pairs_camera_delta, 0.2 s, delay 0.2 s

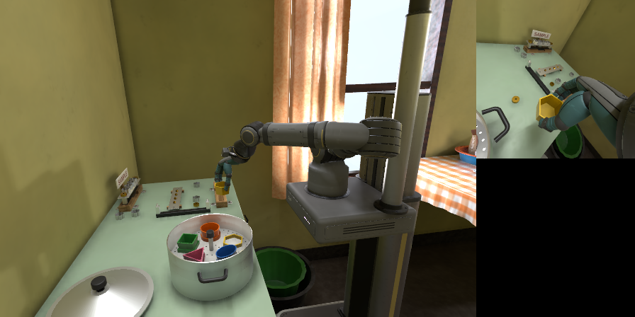R -53 86 850, -19 97 16, -49 -23 84, 44, tips 13 9 105, 18 66 105, 3 66 105. Base. Camera 493, -4 -96 -29

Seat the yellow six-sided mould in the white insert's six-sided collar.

position x=+23 y=+36 z=-106 rotation rx=+0.3 ry=+2.4 rz=+0.5 grip=-15 thumb thumb_x=+0 thumb_y=+6 thumb_z=+0 index index_x=+0 index_y=-4 index_z=+0 middle middle_x=+0 middle_y=-3 middle_z=-1 | base forward=+0 left=+0 turn_left=+0.0
